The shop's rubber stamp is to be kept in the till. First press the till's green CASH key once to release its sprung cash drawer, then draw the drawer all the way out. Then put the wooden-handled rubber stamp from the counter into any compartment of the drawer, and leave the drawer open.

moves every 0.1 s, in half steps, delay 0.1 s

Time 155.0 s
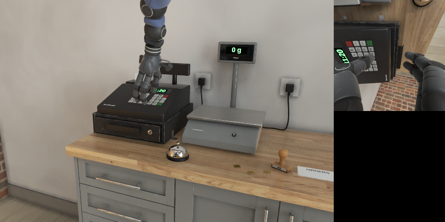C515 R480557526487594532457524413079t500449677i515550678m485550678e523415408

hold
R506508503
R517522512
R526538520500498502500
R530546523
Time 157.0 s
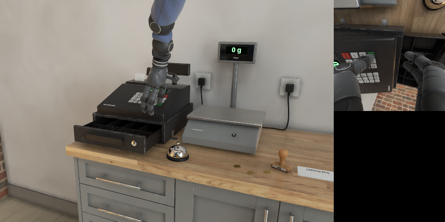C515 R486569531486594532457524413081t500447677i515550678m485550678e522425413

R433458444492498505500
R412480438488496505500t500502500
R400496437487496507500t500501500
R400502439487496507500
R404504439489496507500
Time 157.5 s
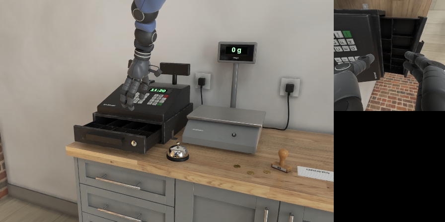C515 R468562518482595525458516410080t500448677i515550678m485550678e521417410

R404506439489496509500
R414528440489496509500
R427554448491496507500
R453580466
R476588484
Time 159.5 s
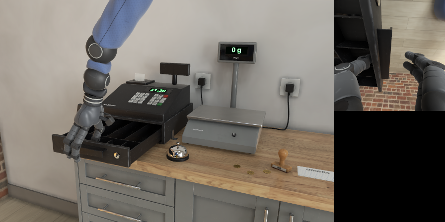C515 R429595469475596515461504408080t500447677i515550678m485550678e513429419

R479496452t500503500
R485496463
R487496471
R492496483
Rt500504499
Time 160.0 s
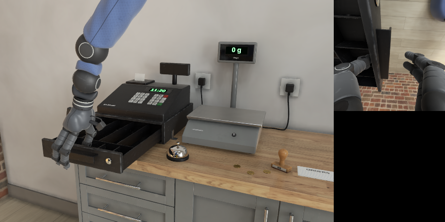C515 R425595459475596515461504408081t500447677i515550678m485550678e512428419

hold
Rt500507499
R498494496t500508500
R502484504t500509500
R505468512
R505442514t500508499
R505420510
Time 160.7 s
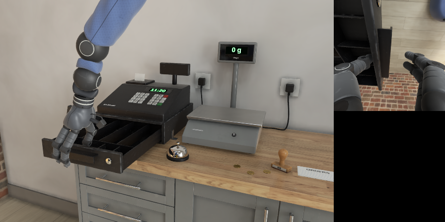C515 R425592460474596514461503408078t500449677i515550678m485550678e513426418

R505402506t500498500
R510394501500502500500t500504501i500496500m500496500
R528402497500508500500t500505501i500488500m500488500
R548420498500516500500t500505500i500489500
R566446498500526502500t500505500i500495500m500495500
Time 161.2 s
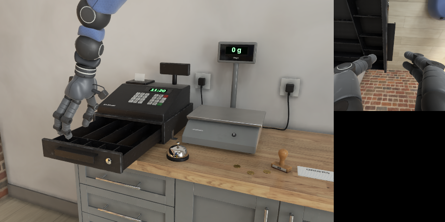C515 R429569462474595515459504409069t500455677i515547678m485547678e521412407

R576466499500532502500t500501500
R588482498498538502500t500505499i500497499m500498499
R594488497500538502500t500501500i500498500m500498500
R600492497500538502500t500503500i500497500m500497500
R598492497500538502500t500499500i500499500m500499500
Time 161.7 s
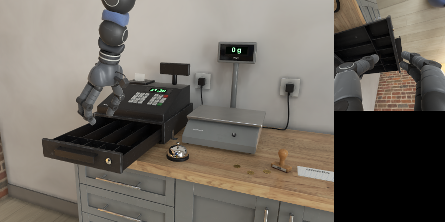C515 R450561462477595522434502425056t500461676i515539678m485540678e542412394

R600494495500538502500t500499500
R598494497500538502500
R600494497500540502500e567530446
R598494499500540500500
R600494499500540500500
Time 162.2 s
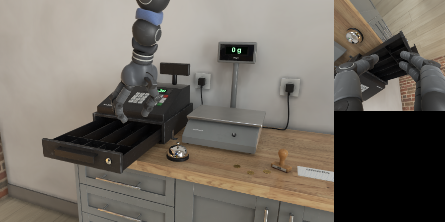C515 R477560462483594529413499451056t500460676i515538678m485539678e563419379

R600492499500538502500
R600492497502538502500
R600492497500538502500e543526448
R598492497500538500500e532512455
R600492499500540500500e526504457
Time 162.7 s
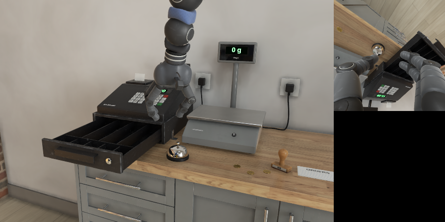C515 R504559462491594534401496484056t500460676i515538678m485539678e579428363

R600492499500540500500e521498462
R600492499500538500500e515490464
R600492499500538502500e511484467
R602492499500540502500
R600492497500538502500
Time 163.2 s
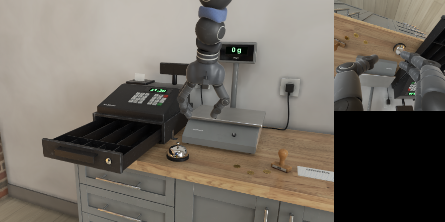C515 R528558462500594535401494515056t500460676i515538678m485539678e584426352

R600492499500538500500
R600492499500538500500
R598494499500540502500
R594500497502538502500e503502494
R592504498502538502500
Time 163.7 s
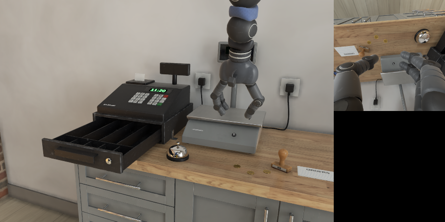C515 R557557462510594533415491552056t500460676i515538678m485539678e585422345

R588514498500538502500
R584524498500534502500
R586538500500522500500
R586548498
R574552497
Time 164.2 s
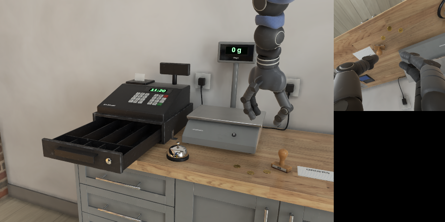C515 R579562462517594529433489574056t500460676i515538678m485539678e587426345

R556550497
R536538499
R522524496
R508508497
R502502496
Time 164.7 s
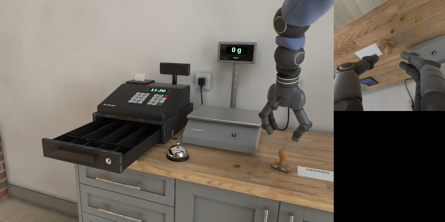C515 R595575463517594529435489575056t500460676i515538678m485539678e589432346

hold
hold
hold
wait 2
R496496498
hold
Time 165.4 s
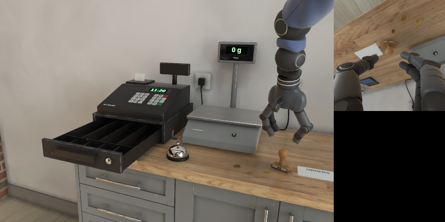C515 R596576463518594529434489575056t500460676i515538678m485539678e589433346

R498496498
hold
hold
R502510500t500504500i500496500m500496500
R504526504
R509544509t500504500i500495500m500495500e504550524
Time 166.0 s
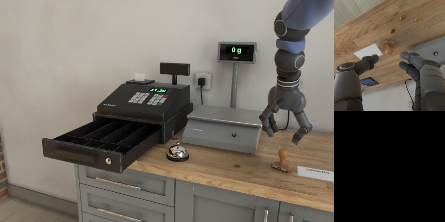C515 R596578463518594529434489575053t500461676i515537678m485537678e589434347

R513556513t500501500i500501500m500500501
R511558513t500503500i500498500m500498500
R509548511i500497500m500497500
R507536507t500504500i500496500m500495499
R503524506t500504500i500496500m500495500
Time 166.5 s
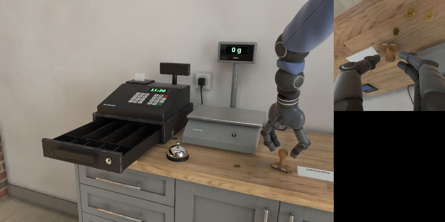C515 R599592467517594529434489575045t500466676i515533678m485533678e590446351

R500508502t500504500i500496500m500495500
R498500498t500504500i500496500m500496500
R500496498t500504500i500496500m500495500
Rt500504500i500496500m500495500
Rt500504500i500496500
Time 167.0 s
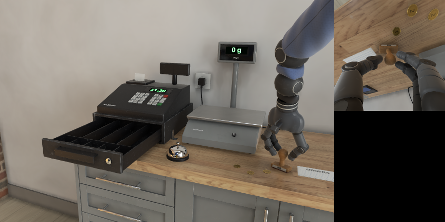C515 R599594468518594529434489575034t500471676i515528678m485527678e591451352

Rt500504500i500496500m500495500
Rt500504500i500496500m500495500
R498496496t500504500i500496500
Rt500499500i500496500m500501500
Ri500496500m500501500
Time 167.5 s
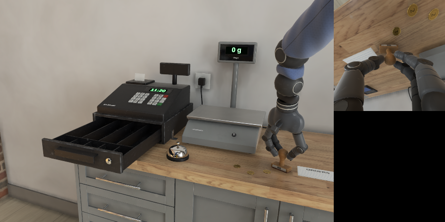C515 R599595468518594529434489575023t500476677i515522678m485522678e591451352

R500486498t500501500i500501500m500498500
R500472498t500507498i500498499m500494498
R500452498t500510497i500497498m500492498
R498440496t500508498m500494498
R498432496t500508498i500495499m500493498
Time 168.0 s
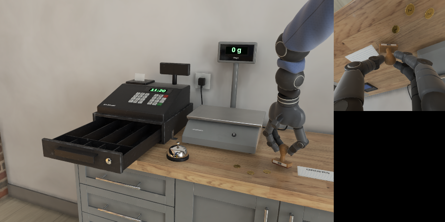C515 R599589468518594529434489575021t500477676i515520677m485522678e590447351

R498434496t500509497m500492497
R498450498i500494499
R498468498t500510497i500494498m500491497
R500482498
R500488498i500494498
